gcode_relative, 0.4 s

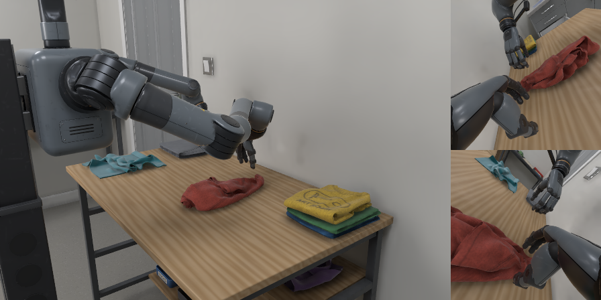R 638 -41 897, 9 -3 -100, 22 98 -1, 55, tips 17 11 124, 27 83 125, 6 83 124, -16 83 121. L 631 189 916, -1 -1 -100, -32 95 0, 51, tips 17 -13 124, 27 -80 124, 6 -80 124, -16 -80 121. Base. Camera -201 -1061 1335, 56 78 -29, 81 -59 -2

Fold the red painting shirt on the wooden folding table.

T1 G91 G1 X0.3 Y32.2 Z-24.3 A-0.2 B-1.4 C1.9 S55.3
T2 G91 G1 X-2.9 Y7.3 Z-1.3 A0.0 B0.0 C-0.5 S51.2
